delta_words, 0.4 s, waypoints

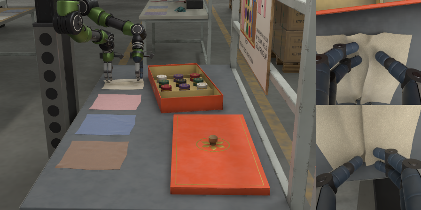R -272 635 2215, 0 100 -1, -8 -1 -100, 16, tips 0 -17 146, 12 15 148, -12 16 148. L -115 634 2203, 0 100 2, -8 2 -100, 22, tips 0 19 146, 12 -23 148, -12 -17 148. Base. Camera 1480, -1 34 94, 100 2 0

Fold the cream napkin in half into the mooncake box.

R left 3 up 1 near 1 ccw 3 open 47t500476499i500524499m500523499 L left 5 up 1 away 9 ccw 3 open 52t500527499i500479499m500472498 B500499500
